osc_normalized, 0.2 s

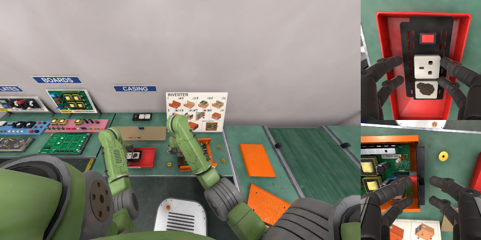R 402 57 949, 0 0 -100, -21 98 0, 26, tips 19 -21 146, 18 21 146, -18 21 146, -18 -21 146. L 358 377 858, 0 0 -100, 99 12 0, 57, tips 18 37 146, 18 -36 147, -18 -36 147, -18 37 147. Base. Head 7 52. Camera 107 10 1609, 61 7 -79, 12 -99 0

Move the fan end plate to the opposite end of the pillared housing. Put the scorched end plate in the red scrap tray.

[0.000, 0.000, 0.000, 0.000, 0.000, 0.000, 0.58, 0.000, 0.000, 0.000, 0.000, 0.000, 0.000, 0.000, 0.000, 0.000, 0.000, 0.000, 0.000, -0.011, -0.003, 0.085, 0.000, 0.000, 0.000, 0.08, 0.000, 0.000, 0.000, 0.000, 0.000, 0.000, 0.000, 0.000, 0.000, 0.000, 0.000, 0.000, 0.000, 0.000, 0.000, 0.000, 0.000]
